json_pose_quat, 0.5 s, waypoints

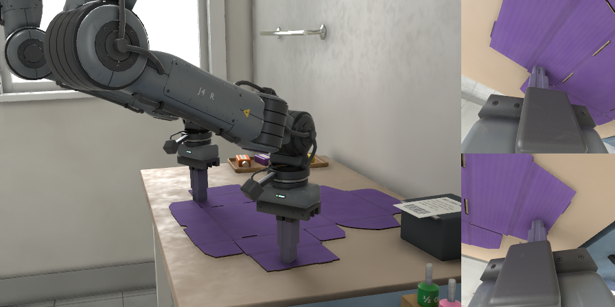R 257 -246 815, 0 1 -100, 24 -97 -1, 0. L 369 136 815, 1 0 -100, 2 -100 0, 0. Base. Camera -390 -854 1182, 64 74 -21, 75 -66 -3
{"right": {"position": [0.257, -0.246, 0.815], "rotation": [0.006, -0.993, -0.120, 0.000], "gripper": 0.000}, "left": {"position": [0.369, 0.136, 0.815], "rotation": [0.000, -1.000, -0.010, -0.005], "gripper": 0.000}, "base": [0.000, 0.000, 0.000]}

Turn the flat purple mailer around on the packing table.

{"right": {"position": [0.288, -0.308, 0.810], "rotation": [-0.001, -0.970, -0.245, 0.001]}, "left": {"position": [0.294, 0.093, 0.809], "rotation": [-0.001, -0.991, -0.137, 0.000], "gripper": 0.005}}
